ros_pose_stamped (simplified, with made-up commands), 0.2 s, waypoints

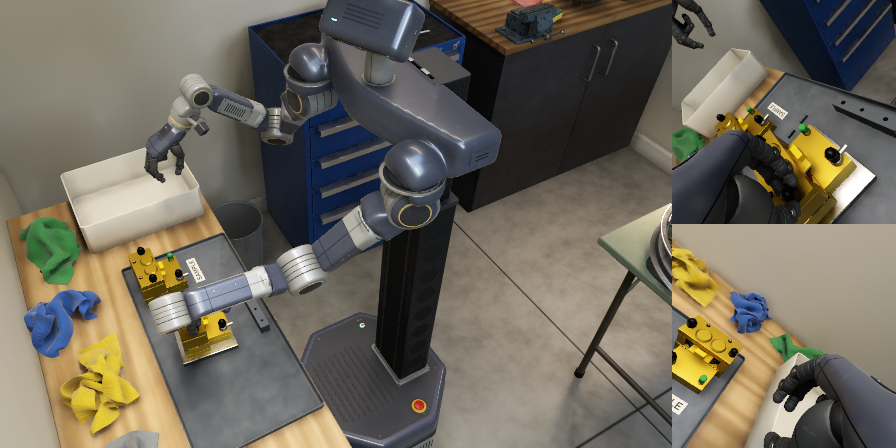R 431 -367 237, 0 0 -100, 100 0 0, 29, tips 15 25 124, 24 69 125, 6 68 125, -10 40 66, -21 39 59. L 526 36 116, 0 0 -100, 30 95 0, 11, tips 15 -33 124, 24 -59 125, 5 -58 126, -10 -43 56, -22 -42 51. Base. Camera 638 915 1272, -34 -62 -71, -88 48 0
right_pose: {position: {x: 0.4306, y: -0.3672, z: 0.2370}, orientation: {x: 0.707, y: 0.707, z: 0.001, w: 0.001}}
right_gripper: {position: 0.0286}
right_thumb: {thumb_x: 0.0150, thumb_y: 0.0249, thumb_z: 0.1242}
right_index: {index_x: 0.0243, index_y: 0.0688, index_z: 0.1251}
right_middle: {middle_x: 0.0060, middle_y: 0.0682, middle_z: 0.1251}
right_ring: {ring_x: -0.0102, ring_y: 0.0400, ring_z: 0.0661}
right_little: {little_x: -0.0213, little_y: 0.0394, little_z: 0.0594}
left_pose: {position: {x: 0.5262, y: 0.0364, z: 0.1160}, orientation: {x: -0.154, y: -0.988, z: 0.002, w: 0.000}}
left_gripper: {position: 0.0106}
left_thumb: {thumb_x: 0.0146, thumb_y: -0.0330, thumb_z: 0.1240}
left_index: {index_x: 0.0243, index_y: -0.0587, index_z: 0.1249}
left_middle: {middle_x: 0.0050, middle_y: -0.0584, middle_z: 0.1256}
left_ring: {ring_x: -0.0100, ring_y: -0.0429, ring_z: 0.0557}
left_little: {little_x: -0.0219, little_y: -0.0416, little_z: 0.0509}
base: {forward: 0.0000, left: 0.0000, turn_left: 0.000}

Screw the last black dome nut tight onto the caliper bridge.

right_pose: {position: {x: 0.4299, y: -0.3673, z: 0.2373}, orientation: {x: 0.707, y: 0.707, z: 0.001, w: 0.002}}
right_gripper: {position: 0.0290}
right_thumb: {thumb_x: 0.0155, thumb_y: 0.0241, thumb_z: 0.1240}
right_index: {index_x: 0.0242, index_y: 0.0694, index_z: 0.1246}
right_middle: {middle_x: 0.0060, middle_y: 0.0689, middle_z: 0.1251}
right_ring: {ring_x: -0.0103, ring_y: 0.0399, ring_z: 0.0661}
right_little: {little_x: -0.0209, little_y: 0.0394, little_z: 0.0594}
left_pose: {position: {x: 0.5258, y: 0.0361, z: 0.1209}, orientation: {x: -0.064, y: -0.998, z: 0.001, w: 0.001}}
left_gripper: {position: 0.0140}
left_thumb: {thumb_x: 0.0151, thumb_y: -0.0305, thumb_z: 0.1239}
left_index: {index_x: 0.0242, index_y: -0.0612, index_z: 0.1248}
left_middle: {middle_x: 0.0050, middle_y: -0.0609, middle_z: 0.1256}
left_ring: {ring_x: -0.0101, ring_y: -0.0431, ring_z: 0.0555}
left_little: {little_x: -0.0214, little_y: -0.0413, little_z: 0.0509}
base: {forward: 0.0001, left: 0.0000, turn_left: 0.000}
